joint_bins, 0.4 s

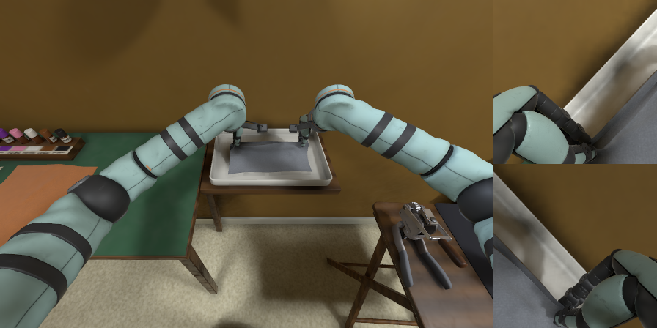R joints 77 49 -52 88 73 -89 79, 665 -169 55, -1 0 -100, 100 0 -1, 2, tips 12 27 105, 17 40 105, 7 42 106. L joints 79 23 -43 76 61 -103 85, 665 28 57, -1 0 -100, -100 0 1, 0, tips 14 -27 104, 16 -38 104, 5 -38 106. Torso joints 145. Base. Head 0 34. Camera 218 -1 469, 65 0 -76, 0 -100 0

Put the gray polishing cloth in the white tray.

126 114 126 99 114 149 109 0 128 128 128 128 128 128 128 128 128 130 120 123 97 112 161 107 0 128 128 128 128 128 128 128 128 128 128 128 128 128 128 128
